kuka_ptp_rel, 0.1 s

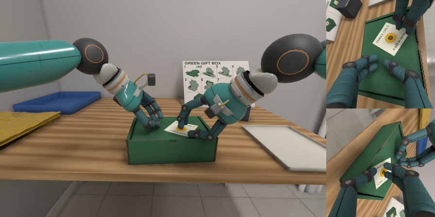R joints 59 52 -52 105 63 -50 7, 541 -67 98, 45 55 -71, 40 58 71, 15, tips 0 -17 146, 12 15 147, -12 15 147. L joints 65 36 -47 81 72 -58 41, 600 19 95, 35 -56 -75, -92 -4 -40, 11, tips 0 14 145, 12 -14 146, -12 -14 146. Torso joints 481. Base. Head 0 18. Camera 201 -1 261, 95 0 -31, 0 -100 0

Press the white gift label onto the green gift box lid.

R: GRIP(0.4)
L: GRIP(21.5)
